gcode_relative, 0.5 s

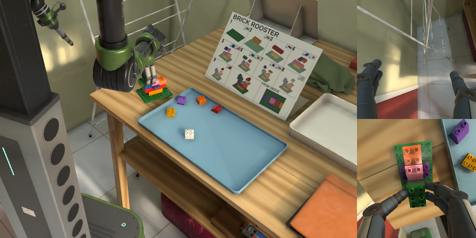R 444 -129 82, 1 -1 -100, -65 -76 0, 25, tips 0 -21 144, 12 21 146, -12 21 146. L 487 282 193, 66 10 -74, -42 -78 -47, 126, tips 0 75 145, 12 -74 147, -12 -74 147. Base. Camera -657 -661 951, 71 25 -66, 36 -93 4

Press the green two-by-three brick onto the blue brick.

T1 G91 G1 X0.1 Y-0.9 Z13.4 A0.0 B0.0 C0.0 S38.2
T1 M100 (thumb) 0.0 -31.9 10.0
T1 M100 (index) 0.0 28.2 7.0
T1 M100 (middle) 0.0 27.1 6.5
